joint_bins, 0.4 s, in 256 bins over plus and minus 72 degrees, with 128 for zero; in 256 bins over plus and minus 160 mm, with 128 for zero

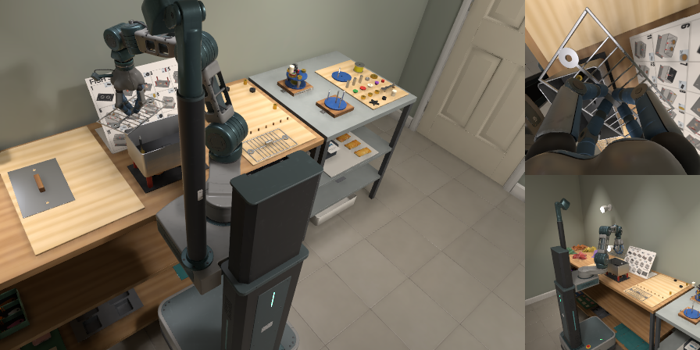R joints 33 -60 15 89 3 76 86, 547 78 250, 0 -2 -100, 47 -88 1, 30, tips 0 -23 156, 12 0 157, 0 25 157, -13 0 157. Torso joints 592. Base. Camera -631 461 1063, 55 -48 -68, -59 -80 9

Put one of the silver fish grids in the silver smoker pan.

138 120 111 153 127 121 156 23 128 128 128 128 128 128 129 128 128 128 128 128 128 128 128 128
